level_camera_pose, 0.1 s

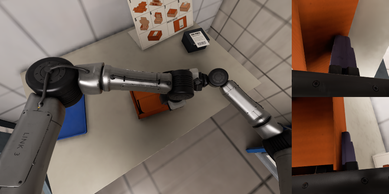R 127 539 310, -94 32 6, -23 -78 58, 9. L 96 528 217, -4 99 12, 33 12 -94, 0. Base. Head -6 66. Camera 677, 0 91 41, 100 0 0
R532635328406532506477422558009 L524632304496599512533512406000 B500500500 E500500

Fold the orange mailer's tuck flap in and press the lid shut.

R532635327405530507479420556000 L523637307492597521532522408000
